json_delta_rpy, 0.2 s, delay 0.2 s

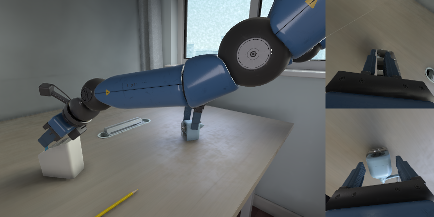R 626 21 72, 7 12 -99, 86 -51 0, 78. L 746 507 131, 70 39 -60, 53 -84 8, 22. Camera 195 600 355, 69 -66 -29, -70 -72 -1

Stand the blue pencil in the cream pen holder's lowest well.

{"right": {"position": {"x": -3.6, "y": 15.6, "z": 38.4}, "rotation": {"roll": 2.3, "pitch": -8.2, "yaw": -0.7}}, "left": {"position": {"x": 2.7, "y": -23.5, "z": 39.0}, "rotation": {"roll": -6.3, "pitch": 7.2, "yaw": -1.4}, "grip": 0.66}}
